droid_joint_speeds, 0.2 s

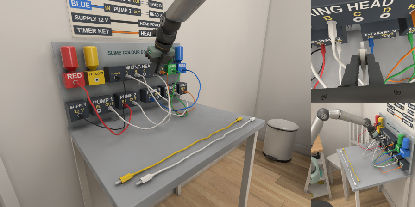R joints -4 30 -9 85 7 33 -4, 725 -28 211, 54 -3 -84, -5 -100 0, 13. Torso joints 432. Camera 127 422 287, 77 -58 -28, -61 -79 -4

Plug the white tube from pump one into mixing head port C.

[0.16, 0.12, 0.16, -0.18, 0.09, 0.05, -0.28, 1.00, 0.000]
